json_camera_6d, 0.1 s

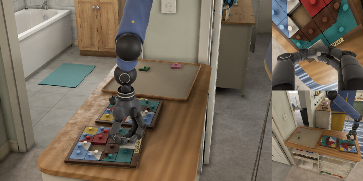R -32 186 1315, 2 91 41, 75 -28 60, 2, tips 0 -14 158, 15 10 159, -15 11 160. Base. Camera 777, -2 -91 -42
{"arm": {"position": [-0.032, 0.186, 1.315], "rotation": [-0.658, -0.299, 0.691, 0.753, -0.281, 0.595], "gripper": 0.002, "thumb": [0.000, -0.014, 0.158], "index": [0.015, 0.010, 0.159], "middle": [-0.015, 0.011, 0.160]}, "base": [0.000, 0.000, 0.000]}

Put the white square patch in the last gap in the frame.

{"arm": {"position": [-0.087, 0.180, 1.329], "rotation": [-0.658, -0.302, 0.690, 0.753, -0.276, 0.597], "gripper": 0.000, "thumb": [0.000, -0.012, 0.157], "index": [0.015, 0.009, 0.159], "middle": [-0.015, 0.010, 0.159]}, "base": [0.000, 0.000, 0.000]}
